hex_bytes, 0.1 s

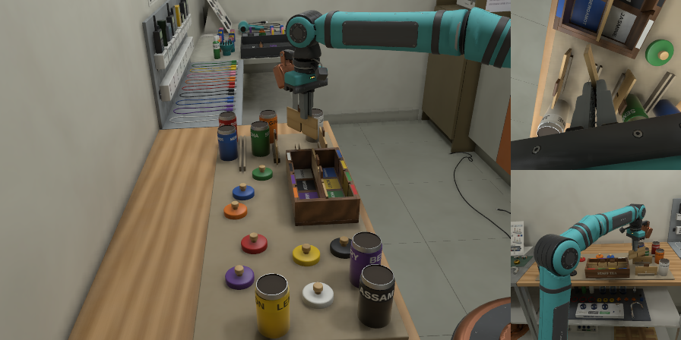R 115 452 1170, 0 100 0, -83 0 -56, 4. Camera 1466, -2 47 88, 100 5 0

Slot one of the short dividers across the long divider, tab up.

85C82C7EB80180071DFFF
